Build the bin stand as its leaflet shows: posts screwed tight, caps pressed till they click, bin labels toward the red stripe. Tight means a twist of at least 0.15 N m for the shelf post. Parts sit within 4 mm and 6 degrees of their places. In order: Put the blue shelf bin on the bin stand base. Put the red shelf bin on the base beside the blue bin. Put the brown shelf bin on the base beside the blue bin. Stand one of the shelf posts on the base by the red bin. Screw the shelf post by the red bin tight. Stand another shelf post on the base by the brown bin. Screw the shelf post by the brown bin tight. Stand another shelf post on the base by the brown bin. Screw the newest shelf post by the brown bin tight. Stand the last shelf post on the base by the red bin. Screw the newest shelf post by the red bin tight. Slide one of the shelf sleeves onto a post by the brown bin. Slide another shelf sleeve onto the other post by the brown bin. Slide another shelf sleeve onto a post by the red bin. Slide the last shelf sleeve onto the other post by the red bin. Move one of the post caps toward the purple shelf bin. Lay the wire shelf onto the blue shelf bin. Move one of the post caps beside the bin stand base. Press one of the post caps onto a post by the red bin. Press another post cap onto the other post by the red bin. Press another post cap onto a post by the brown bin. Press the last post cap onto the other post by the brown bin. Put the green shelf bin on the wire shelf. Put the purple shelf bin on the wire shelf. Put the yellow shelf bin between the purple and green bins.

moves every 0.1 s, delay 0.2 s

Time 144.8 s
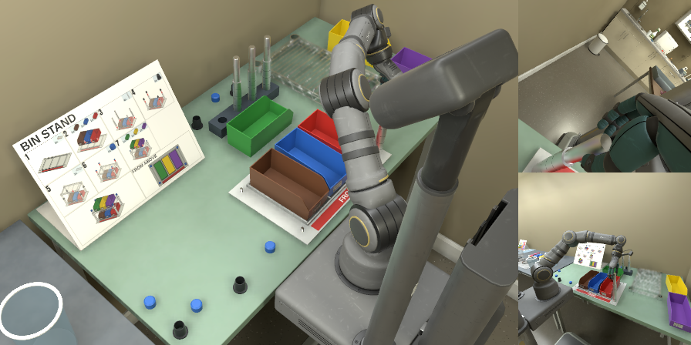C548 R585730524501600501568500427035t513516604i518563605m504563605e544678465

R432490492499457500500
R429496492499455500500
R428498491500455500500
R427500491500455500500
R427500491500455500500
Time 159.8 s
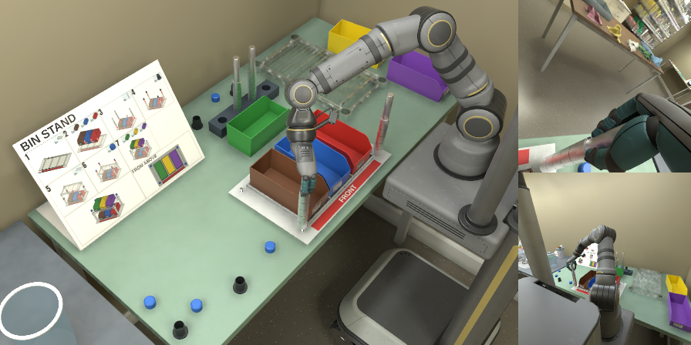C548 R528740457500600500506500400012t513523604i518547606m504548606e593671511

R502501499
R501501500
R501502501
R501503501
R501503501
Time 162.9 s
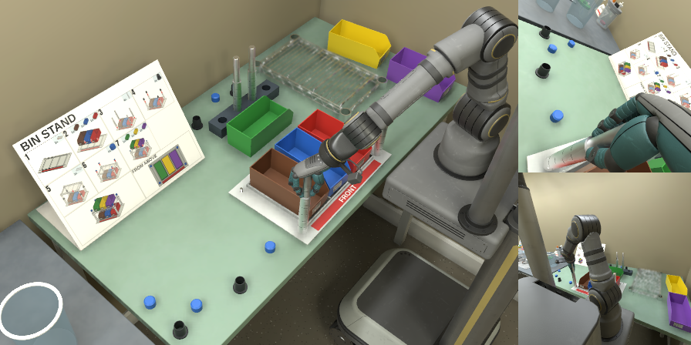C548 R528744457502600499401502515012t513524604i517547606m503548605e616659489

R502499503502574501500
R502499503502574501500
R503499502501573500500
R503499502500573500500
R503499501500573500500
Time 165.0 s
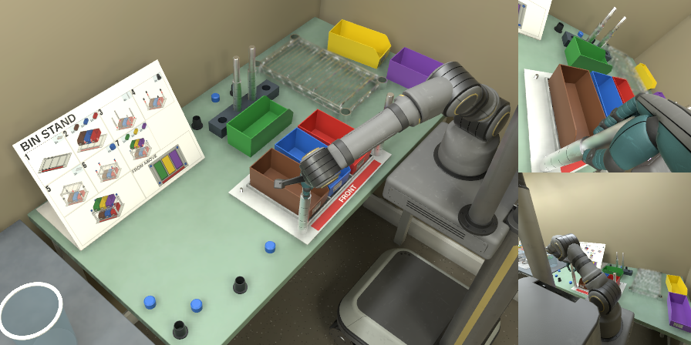C548 R529742457500600500497500600018t514520605i517552606m503550606e599675469

R501499500500422500500t499503500i500504500m500503500
R501499500500422500500i501500501
R502500500500424500500
R502499501500433501500
R501499501499443501500
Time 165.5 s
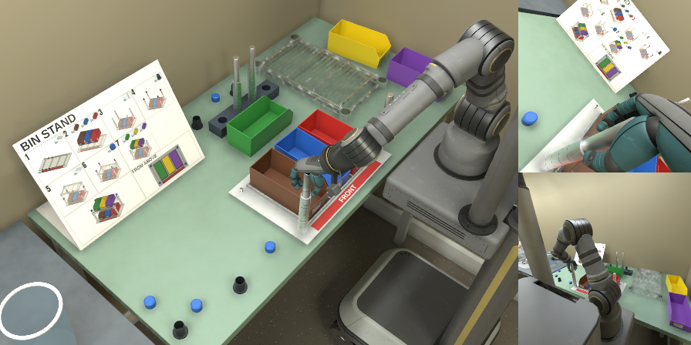C548 R528742457501600500413501549027t513520604i517559605m503558605e613661483

R500498502499452502500
R499498502499456501500
R499498503500458501500
R498498502499458501500
R498498501499457501500
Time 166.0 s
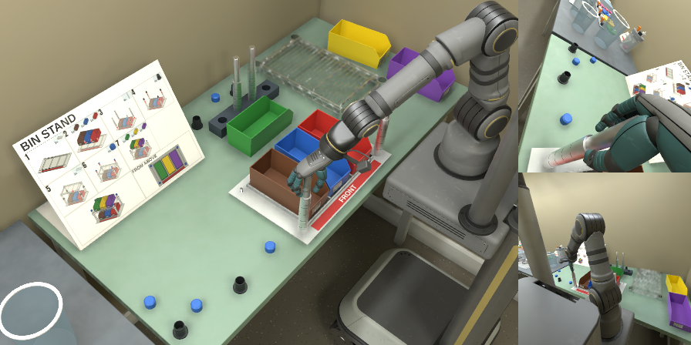C548 R529742457501600501404501474025t513521604i518558605m503558605e617658493

R499498500498449501500
R499498500498439501500
R499497500498430500500
R499497500498425500500
R500498501499423500500
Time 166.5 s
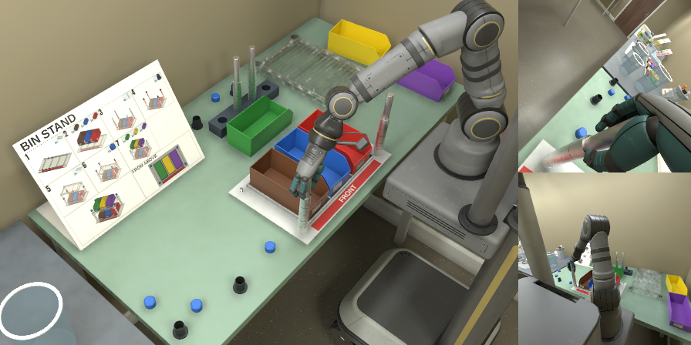C548 R529742457500600502437502422025t513521604i518558605m503558605e610660500

R501500503499423500500
R501500504500423499500
R501501504500423499500
R500501504501423499500
R500501503501424499500
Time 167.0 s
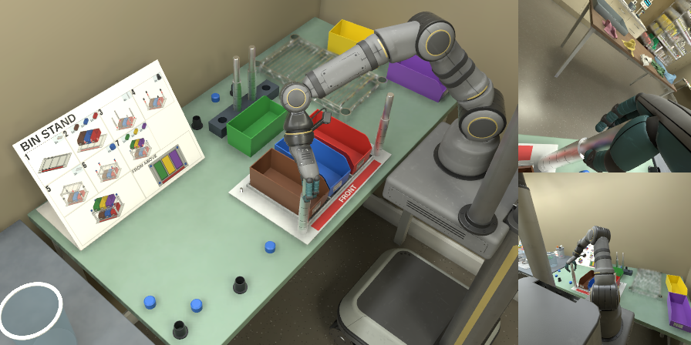C548 R529741456499600500533500406025t513520604i518558605m503558605e589673505

R501501503502440499500
R502501502502462499500
hold
hold
hold
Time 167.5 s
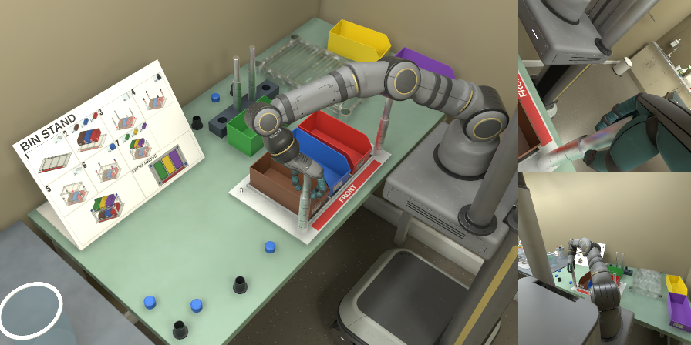C548 R529741457499600499594500467025t513521604i518558605m503558605e575691494

hold
hold
hold
Rt500503500i500495500m500497500
Rt500504500i500494500m500496500
Rm500496500
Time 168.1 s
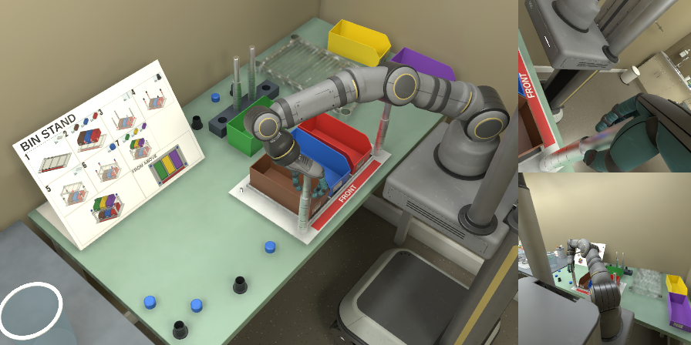C548 R529742457500600500596500472025t513521604i518558606m503558605e575693492

Rt500504500i500494499m500496500
Rt500498500i500494500m500496500
Rm500496500
Ri499500500m500496500
Rm500495500
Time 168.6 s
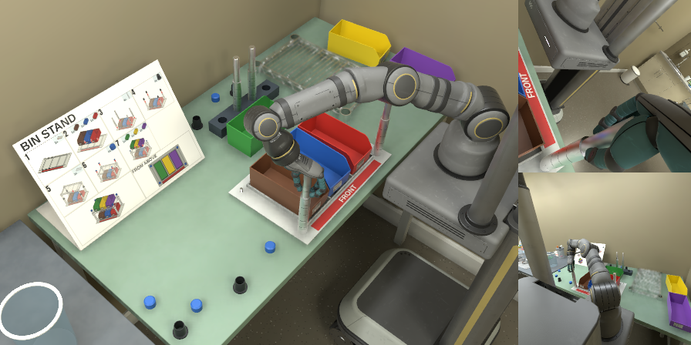C548 R529742457500600500596500472016t513523604i518551606m503552605e575693492

hold
Rm500495500
Rt500503500i500497499m501500500
Rt501508499i500494498m501499499
Rt501513497i500491497m501498498
Rt501509498i500493498
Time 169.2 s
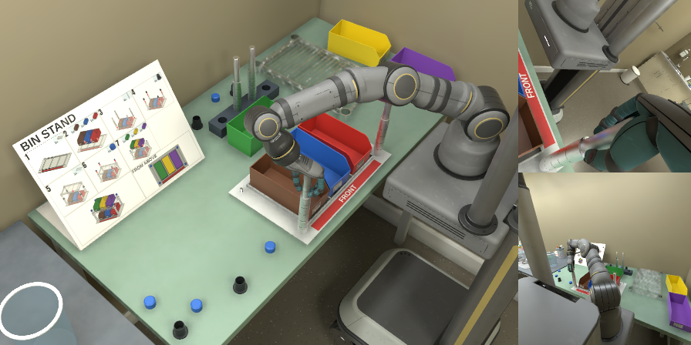C548 R529742457500600500596500472015t513522604i517551605m503548606e575693492

R500499502500507500500i500492498m500496499
R499499502500527500500
R499499502499549500500
R499499502499565500500t501509497m500496498
R500499502499573500500t502511497i499491497
R500499502499576500500t502512496i499490496m500495497
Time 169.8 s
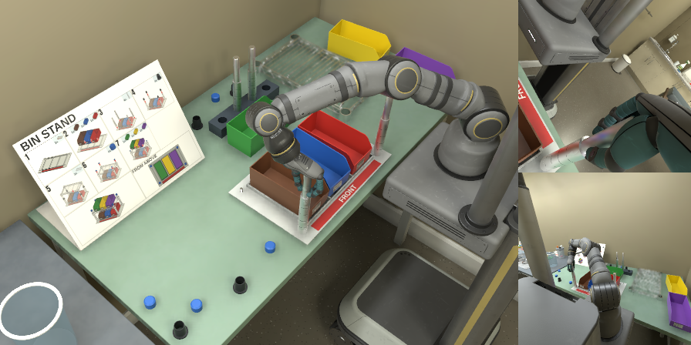C548 R529742457500600501588501453012t512524604i518550606m504548606e577689496

R500499502499577500500t502512497
R500499502499577500500m500496498
R500499502499577500500
R500499503500577500500
R500499503500575500500
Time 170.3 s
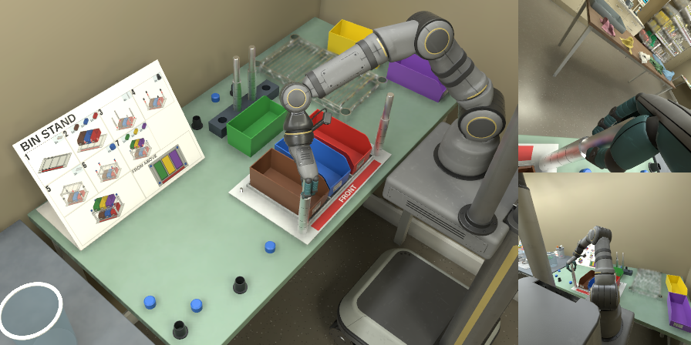C548 R529742456500600500510500401012t512524604i519549605m503547605e593670506

R501499503500567500500
R501499503499559501500t504513497
R501499503499552501500e529492475
R502499502499548502500
R502499501499546501500
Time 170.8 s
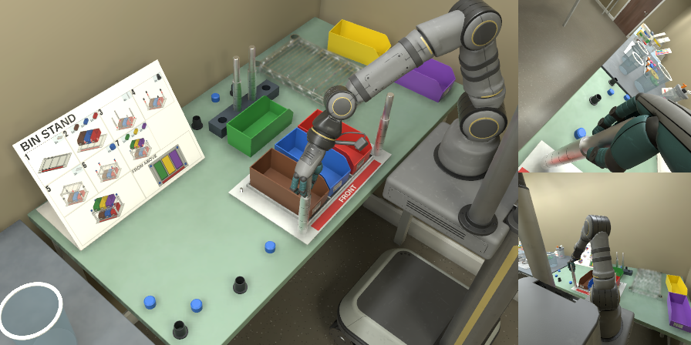C548 R528742457501600502425502434011t512525604i519550605m503548605e612659499

R501499501499546501500t503511497i498488496e512500475
R501499501499551501500
R500499501500559502500
R500498501501567502500
R500498501502572502500e487518452
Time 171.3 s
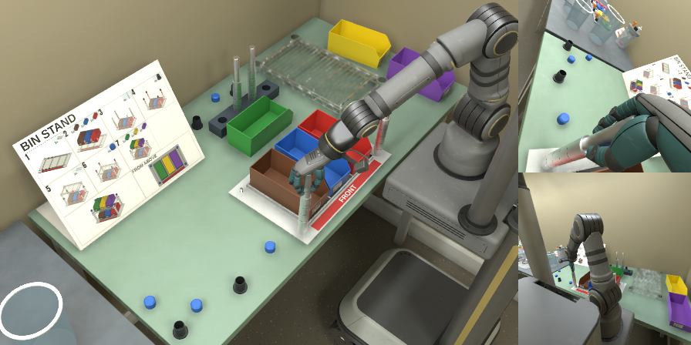C548 R529742457502600499400502491011t513526604i518551606m503548605e618658490

R500498501502575502500
R501498501501576501500
R501499501501577501500
R502499500501577501500
R501499500501577500500
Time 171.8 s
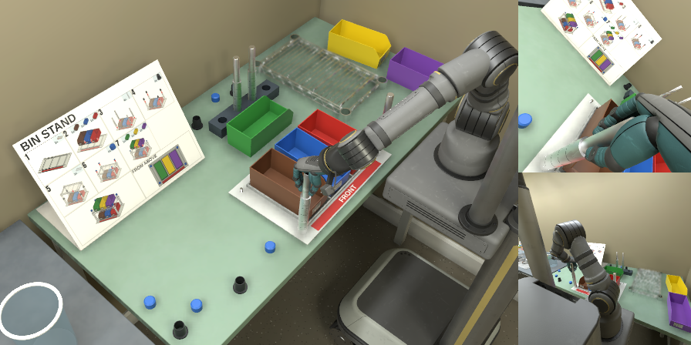C548 R528742458500600499433501574012t513524605i518549605m503547605e613665473

R501499500500576500500
R501499500500563499500
R501499500500542499500t505513496i499490496
hold
hold
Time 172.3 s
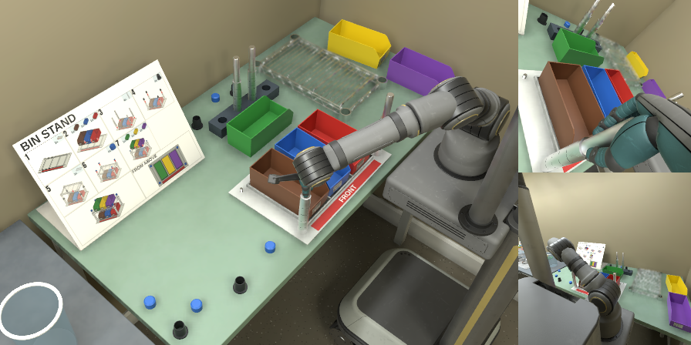C548 R529742458499600500527500596012t512524604i518549606m503548605e596683462

hold
hold
hold
R500499501500494500500t501506498i500494498m500498499
R500500501500487500500t499500500i500499500m500499500
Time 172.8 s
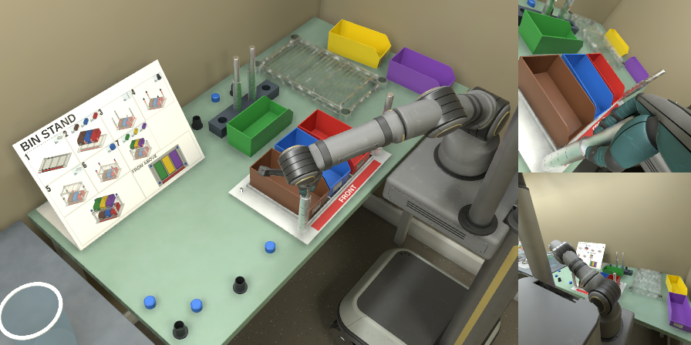C548 R529742457500600500544500590011t514525604i517550606m503547605e592687463

R500499501500476500500t500499500i500501500m500501500
R499500501500465500500t500498500i500502500m500502500
R499499501500450500500t500498500i500502500m500503500
R499499501500437500500t500497500i500502500m500503500
R500499501500429500500t500495500i500506500m500509500
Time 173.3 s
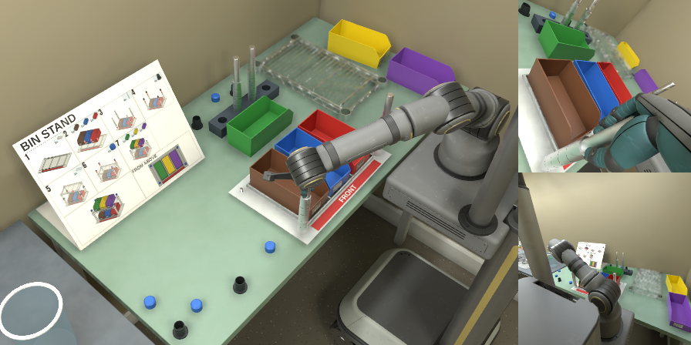C548 R529742457500600500526500597015t514523604i518552606m503549605e596683462

R501499500500425500500t500497500m501510499
R502500500500423500500t499500500i500504499m500507500
R502500500500423500500m500502500
R502500500500424500500
R502500500500426500500
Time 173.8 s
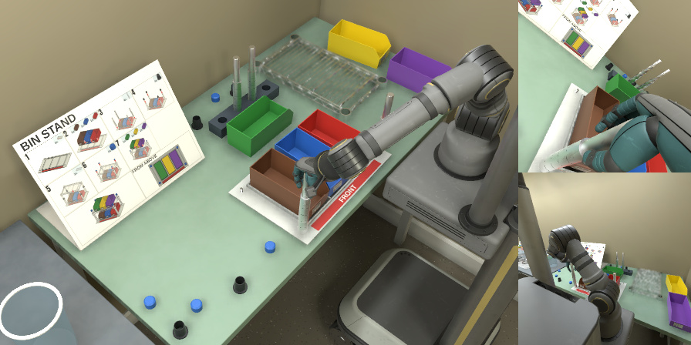C548 R528742458500600500440500580027t513519604i518558606m503559605e611666472

R502499500499434501500
R501499501499443501500
R499498502499451501500
R498498503499455501500e492499525
R498498503499456501500
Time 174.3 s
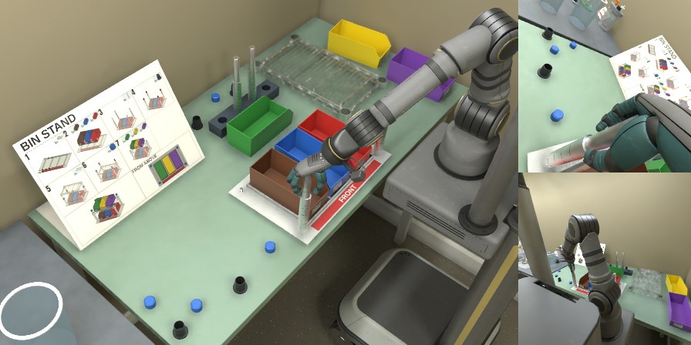C548 R529742457501600500400502497025t513521604i518558605m503558605e618658488

R498497503499455501500
R498497501498453501500e479505523
R498497500498445500500
R498497499497436500500
R499496500497428499500
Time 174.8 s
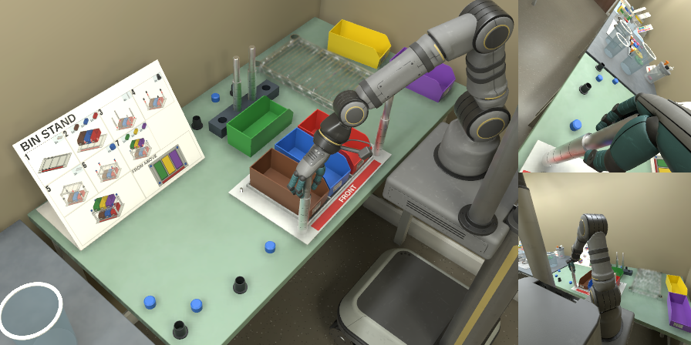C548 R529742457500600503420502441025t513521604i518558605m503558605e614659497

R499497500497425499500
R500497502498423499500
R500499503498423499500
R500499503499423499500
R500500503500424498500
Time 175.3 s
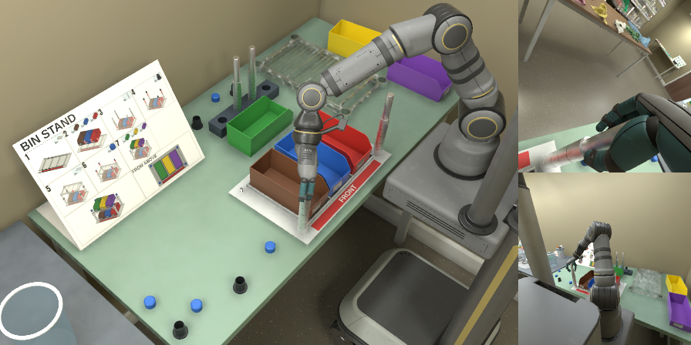C548 R529742456499600501499501400025t513521604i518558605m503558605e596667505

R500500504500424499500
R501500504501428498500
R501500503501447498500
R502500502501469498500
hold
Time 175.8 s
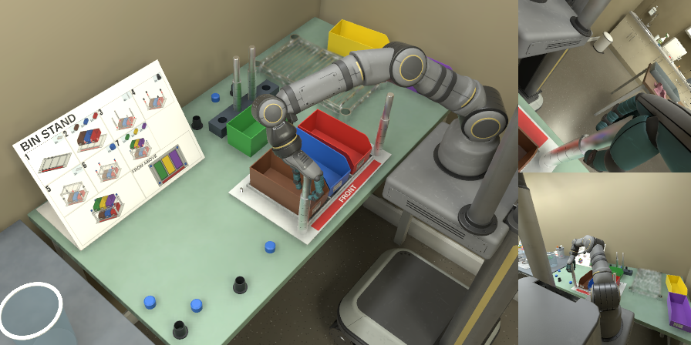C548 R528742457498600499585501447025t513521604i518558605m503558605e578687498

hold
hold
hold
Rt500503500i500498500m500498500
Rt500505500i500496500m500495500
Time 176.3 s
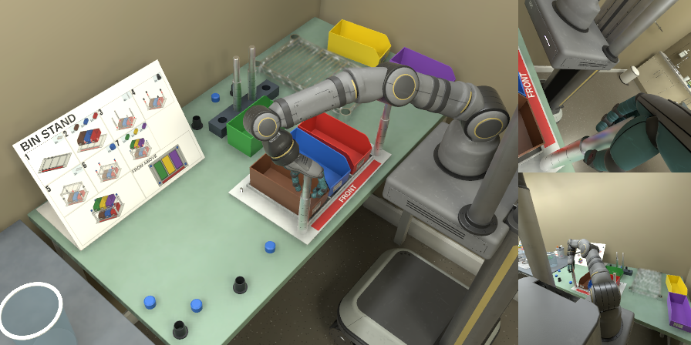C548 R529742457500600500596500472025t513521604i518558605m503558605e575693492

Rt500505500
Rt500504500i500496500m500495500
Rt500499500i500496500m500495500
Ri500496500m500495500
Ri500496500m500495500
Ri500501500m500495500
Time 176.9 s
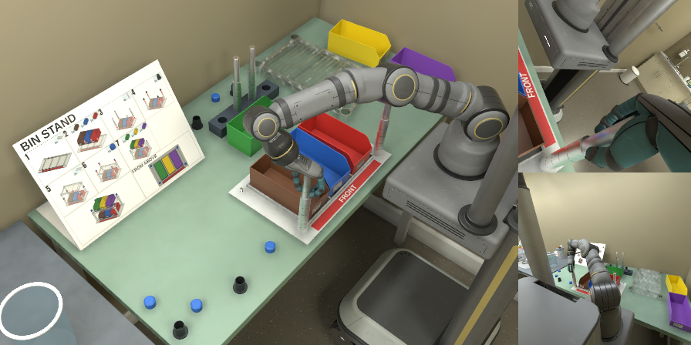C548 R529742457500600500596500472016t513524605i518554605m503552605e575693492

Rt500503499i500499499m500499499
Rt501509498i500496498m501498498
Rt501511497i500494498
Rm501497499
R500499501500504500500t500508498
R501499501500522501500m500496499
R501499501500544501500
R501499501500562501500e528453536
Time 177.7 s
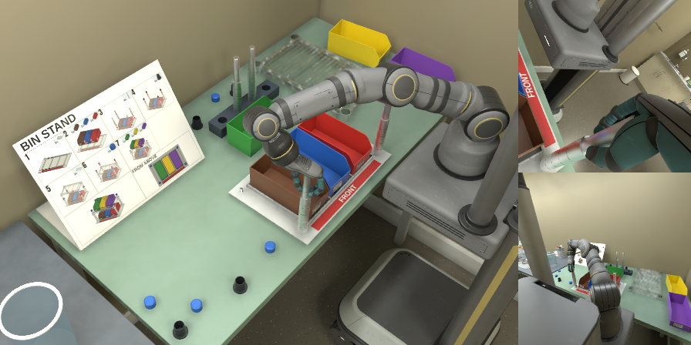C548 R529742457500600500596500471013t513525604i518552605m504550605e575693492

R501499501499572500500t502509498i499494499m500496498
R500499501499575500500t503511497i499493498
R500499501499577500500t503512497m500496498
R500499501499577500500t503513496
R500499502499577500500
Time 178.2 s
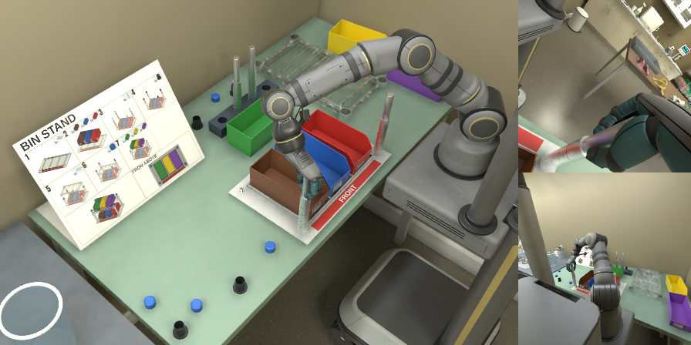C548 R529742457499600501552501415012t512525604i518550605m503549605e585678504

R500499502499576500500
R500499502499575500500
R501499502500567501500
R501499502500559501500
R501499501500552501500e529491476
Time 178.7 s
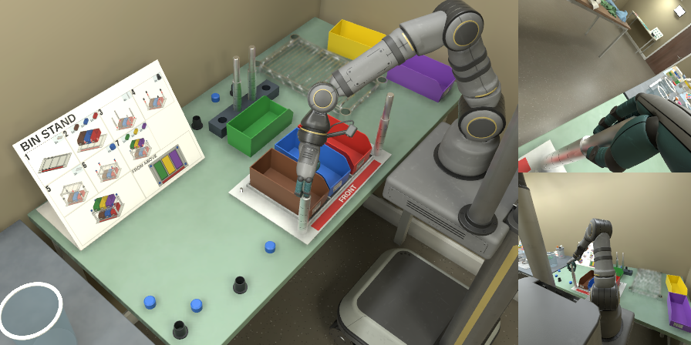C548 R529742457501600501454501411012t512525604i518550605m503548605e606662503

R501499501499548501500
R501499500499545501500t503511497i499491497e517498475
R500499500500544501500
R500499500501548501500
R500499501501556501500e502506467
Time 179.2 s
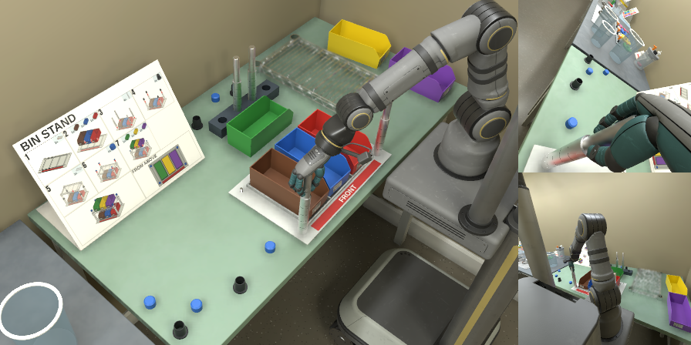C548 R529742457501600500406501465011t512527604i518552605m503549605e617658494

R500498501502565502500
R499498501502571502500
R499498501503574502500
R500498501503576502500
R501498501502576501500
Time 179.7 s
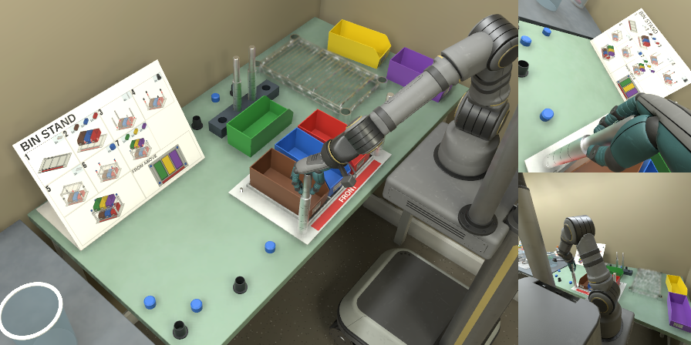C548 R529742457502600498408502539011t513526604i518552605m503549605e617661482

R501498501502576500500
R501498501501576500500
R501499501501576499500
R501499500501567499500
R501499500501546499500
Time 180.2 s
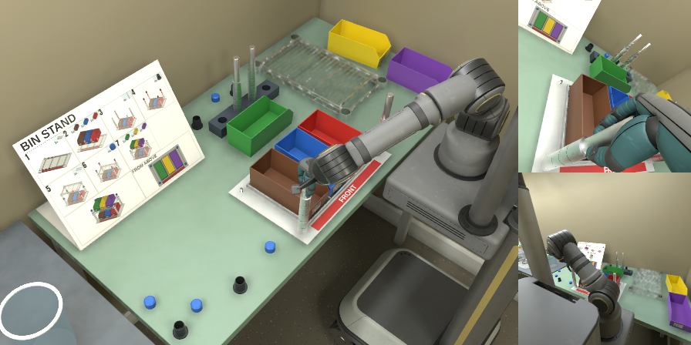C548 R529742457499600499485501599012t513525604i518551605m503548605e605674465

hold
hold
Rt503511497i499493498m500498499
Rt503508498i500495499
hold
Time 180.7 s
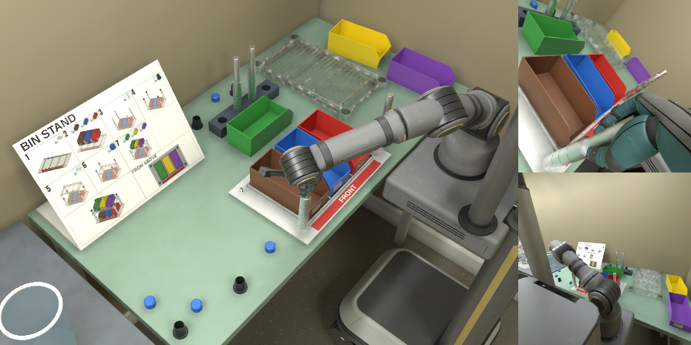C548 R529742457499600500544500590012t512525604i518551605m503549605e592687462

Ri500494498
Rt502508498
R500498502
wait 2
R501499502500494500500t501505499i499496499m500499500
R500499502500487500500t500501500i500499500m500499500
R500499502500476500500t500499500i500501500m500501500
R500499502500465500500t500499500i500502500m500502500
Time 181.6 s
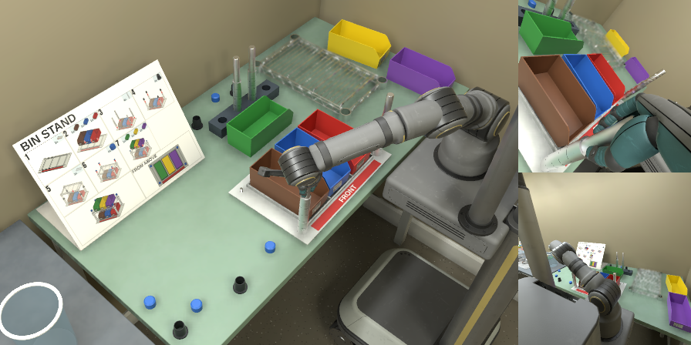C548 R529742457500600501543500590012t513525604i518551605m503549605e592687462

R500499501500450500500t500498500i500502500m500503500
R500499501500438500500t500498500i500503500m500503500
R501499501500429500500t500496500i500505500m500507500
R501500500500425500500
R501500500501423500500
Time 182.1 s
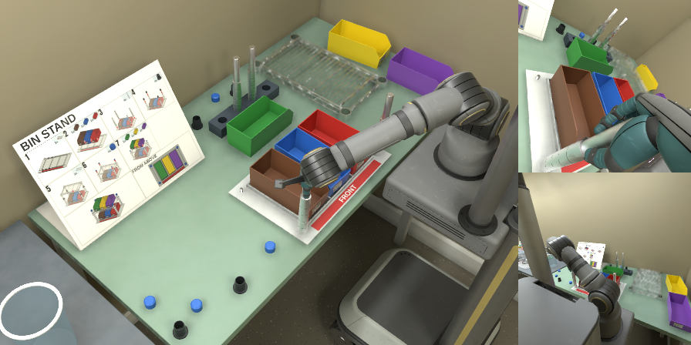C548 R528742458499600500495500600018t513522605i518554605m503552605e602677463

R501500499501423500500t500501500
R502500499500423500500t500501500m501501500
R502500499500426499500
R502500501499434500500
R501499501499443501500
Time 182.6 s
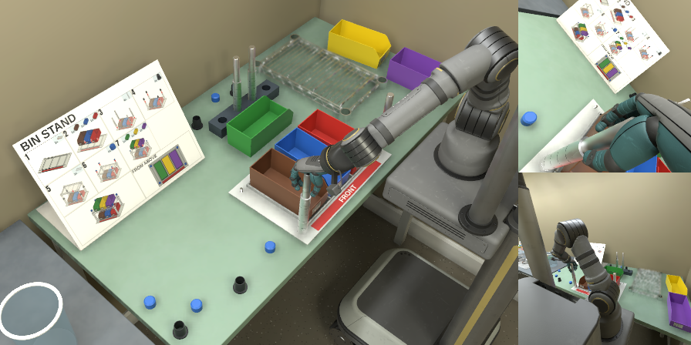C548 R528742457500600500413500549025t513520605i518558605m503558605e616662479

R500498502499451501500
R499497502499454501500e493498525
R498497503499456501500
R498497503499455501500e483503525
R498497501498453501500
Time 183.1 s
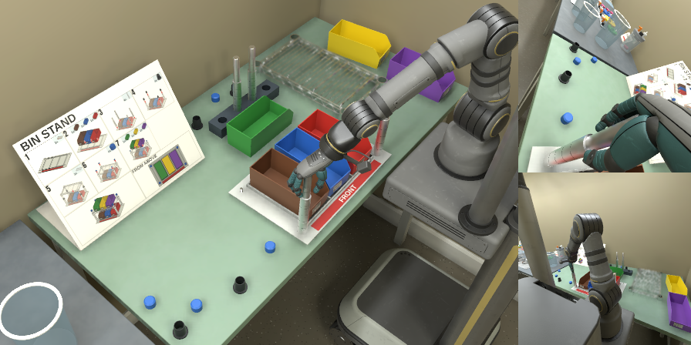C548 R530743457501600501404502473025t513520605i518558605m504558605e618658492

R498497500498445500500
R498497499497436500500
R499497499497428499500
R499497500497425499500
R500498502498423499500
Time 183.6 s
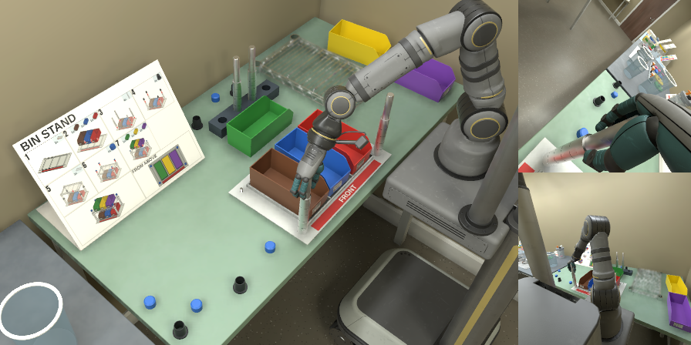C548 R529742457500600503442503419025t513520605i518558605m504558605e609660500

R500498503498423499500
R500499503499423499500
R500499503499423498500
R500500503500424498500
R501500503501428498500
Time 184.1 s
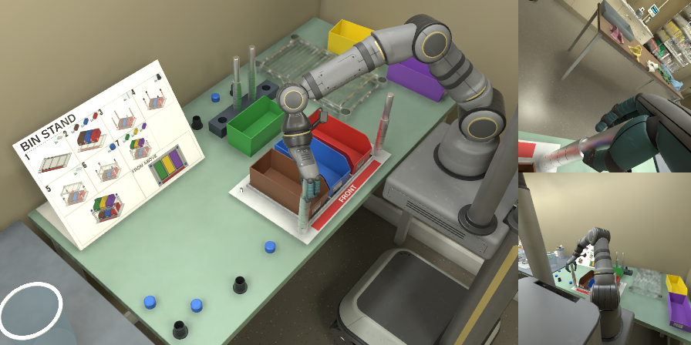C548 R529742457499600501539501408025t513520605i518558605m504558605e588674505

R501500503501447499500
R502500503501469499500
hold
hold
hold
